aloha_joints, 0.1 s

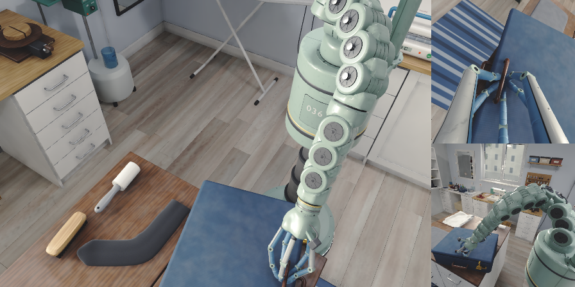R joints 22 21 -37 20 152 2 14, 637 129 171, 54 7 -84, -27 -93 -25, 8, tips 0 -17 190, 8 -3 192, 6 9 193, -2 2 189, -10 -3 189. Torso joints 420. Camera 1036 176 1106, -55 -36 -75, -54 84 0
[0.386, 0.362, -0.642, 0.347, 2.645, 0.033, 0.247, 0.04, 0.000, -0.017, 0.190, 0.008, -0.003, 0.192, 0.006, 0.009, 0.193, -0.002, 0.002, 0.189, -0.010, -0.003, 0.189, 0.420]

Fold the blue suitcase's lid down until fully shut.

[0.386, 0.364, -0.640, 0.344, 2.643, 0.033, 0.246, 0.07, 0.000, -0.021, 0.189, 0.011, -0.004, 0.191, 0.008, 0.011, 0.192, -0.005, 0.006, 0.189, -0.013, -0.004, 0.188, 0.420]
